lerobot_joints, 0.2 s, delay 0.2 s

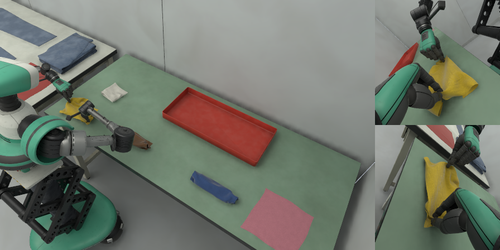R joints 69 32 -92 114 46 -49 17, 374 73 16, 9 -1 -100, 32 95 2, 0, tips 15 40 125, 17 53 126, 6 45 63, -10 43 56, -22 42 51. L joints 35 74 -47 96 132 -66 -92, 401 260 44, 0 -32 -95, -1 95 -32, 0, tips 12 -43 123, 17 -53 126, 6 -45 63, -10 -43 56, -22 -42 51. Torso joints 253. Base. Camera -218 -1026 1274, 55 36 -76, 58 -82 3
{"right_j1.pos": 69.3, "right_j2.pos": 31.8, "right_j3.pos": -91.6, "right_j4.pos": 114.3, "right_j5.pos": 46.4, "right_j6.pos": -49.4, "right_j7.pos": 17.5, "right_grip.pos": 0, "right_thumb_x.pos": 14.5, "right_thumb_y.pos": 40.2, "right_thumb_z.pos": 124.7, "right_index_x.pos": 16.7, "right_index_y.pos": 53.0, "right_index_z.pos": 126.0, "right_middle_x.pos": 6.4, "right_middle_y.pos": 45.1, "right_middle_z.pos": 62.7, "right_ring_x.pos": -9.7, "right_ring_y.pos": 42.5, "right_ring_z.pos": 56.1, "right_little_x.pos": -21.8, "right_little_y.pos": 41.7, "right_little_z.pos": 51.0, "left_j1.pos": 34.6, "left_j2.pos": 73.6, "left_j3.pos": -46.6, "left_j4.pos": 96.4, "left_j5.pos": 131.8, "left_j6.pos": -66.1, "left_j7.pos": -92.1, "left_grip.pos": 0, "left_thumb_x.pos": 11.6, "left_thumb_y.pos": -42.9, "left_thumb_z.pos": 123.5, "left_index_x.pos": 16.8, "left_index_y.pos": -52.9, "left_index_z.pos": 126.1, "left_middle_x.pos": 6.5, "left_middle_y.pos": -45.0, "left_middle_z.pos": 62.6, "left_ring_x.pos": -9.9, "left_ring_y.pos": -43.1, "left_ring_z.pos": 55.8, "left_little_x.pos": -21.8, "left_little_y.pos": -41.7, "left_little_z.pos": 50.6, "t1.pos": 252.6, "forward.pos": 0.0, "left.pos": 0.0, "turn_left.pos": 0.0}

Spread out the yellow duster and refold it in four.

{"right_j1.pos": 70.1, "right_j2.pos": 32.6, "right_j3.pos": -92.1, "right_j4.pos": 115.6, "right_j5.pos": 47.9, "right_j6.pos": -49.0, "right_j7.pos": 14.8, "right_grip.pos": 0, "right_thumb_x.pos": 20.4, "right_thumb_y.pos": 80.2, "right_thumb_z.pos": 101.9, "right_index_x.pos": 24.6, "right_index_y.pos": 13.9, "right_index_z.pos": 101.0, "right_middle_x.pos": 6.4, "right_middle_y.pos": 45.2, "right_middle_z.pos": 62.5, "right_ring_x.pos": -10.1, "right_ring_y.pos": 42.2, "right_ring_z.pos": 56.3, "right_little_x.pos": -21.5, "right_little_y.pos": 41.7, "right_little_z.pos": 51.0, "left_j1.pos": 33.4, "left_j2.pos": 74.4, "left_j3.pos": -46.6, "left_j4.pos": 98.0, "left_j5.pos": 132.1, "left_j6.pos": -64.6, "left_j7.pos": -92.4, "left_grip.pos": 0, "left_thumb_x.pos": 19.9, "left_thumb_y.pos": -79.4, "left_thumb_z.pos": 102.3, "left_index_x.pos": 24.8, "left_index_y.pos": -12.6, "left_index_z.pos": 101.2, "left_middle_x.pos": 6.5, "left_middle_y.pos": -44.7, "left_middle_z.pos": 62.7, "left_ring_x.pos": -10.1, "left_ring_y.pos": -43.4, "left_ring_z.pos": 55.7, "left_little_x.pos": -21.5, "left_little_y.pos": -41.7, "left_little_z.pos": 50.6, "t1.pos": 252.5, "forward.pos": 0.0, "left.pos": 0.0, "turn_left.pos": 0.0}
